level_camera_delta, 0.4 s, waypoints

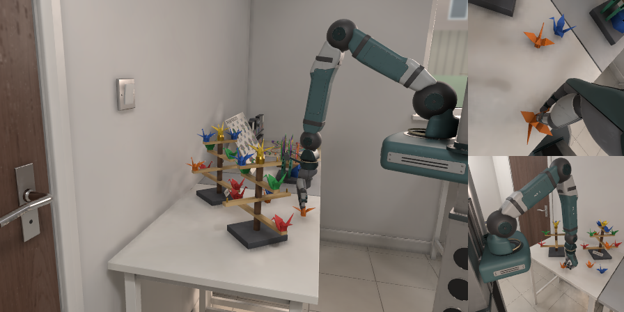R 260 463 1205, -4 80 -60, 6 60 80, 0, tips 15 39 124, 16 57 125, 7 44 70. Base. Camera 506, 1 23 97, 100 -3 0

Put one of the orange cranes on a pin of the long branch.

R499514501500500500501t501504499i501496499m500500500 B500500500
